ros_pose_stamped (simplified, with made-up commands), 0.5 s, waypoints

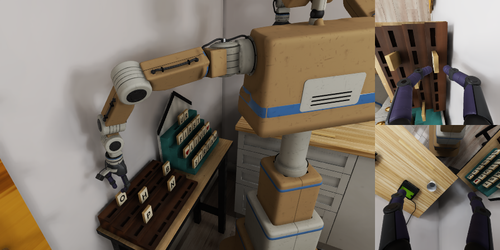R 397 -101 1304, 0 0 -100, 0 100 0, 126, tips 0 -74 146, 0 74 147. L 54 697 951, 9 11 -99, 61 78 14, 23, tips 0 20 146, 0 -19 146. Base. Camera -705 515 1646, 85 -12 -51, -18 -98 -6
right_pose: {position: {x: 0.3967, y: -0.1011, z: 1.3040}, orientation: {x: 0.000, y: -1.000, z: 0.001, w: 0.001}}
right_gripper: {position: 0.1261}
right_thumb: {thumb_x: 0.0000, thumb_y: -0.0744, thumb_z: 0.1461}
right_index: {index_x: 0.0000, index_y: 0.0736, index_z: 0.1467}
left_pose: {position: {x: 0.0541, y: 0.6973, z: 0.9509}, orientation: {x: 0.324, y: 0.943, z: 0.064, w: 0.024}}
left_gripper: {position: 0.0225}
left_thumb: {thumb_x: 0.0000, thumb_y: 0.0199, thumb_z: 0.1461}
left_index: {index_x: 0.0000, index_y: -0.0192, index_z: 0.1464}
base: {forward: 0.0000, left: 0.0000, turn_left: 0.000}

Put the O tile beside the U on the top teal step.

right_pose: {position: {x: 0.3967, y: -0.1012, z: 1.3040}, orientation: {x: 0.000, y: -1.000, z: 0.001, w: 0.001}}
left_pose: {position: {x: 0.0534, y: 0.6983, z: 0.9296}, orientation: {x: 0.324, y: 0.944, z: 0.066, w: 0.019}}
left_gripper: {position: 0.0229}
left_thumb: {thumb_x: 0.0000, thumb_y: 0.0205, thumb_z: 0.1460}
left_index: {index_x: 0.0000, index_y: -0.0197, index_z: 0.1458}
